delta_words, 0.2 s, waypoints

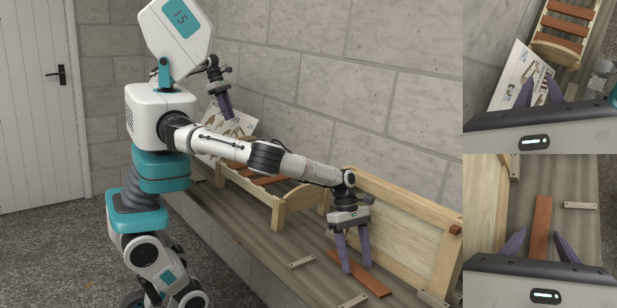R 405 704 954, 20 90 -39, -89 0 -45, 74. L 11 463 1682, 37 91 -20, -48 1 -87, 34. Base. Camera 731, 2 36 93, 100 -4 0

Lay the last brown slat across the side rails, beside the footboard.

R right 1 down 9 near 3 tipaway 0 close 40 L right 0 tipaway 0 B500500500
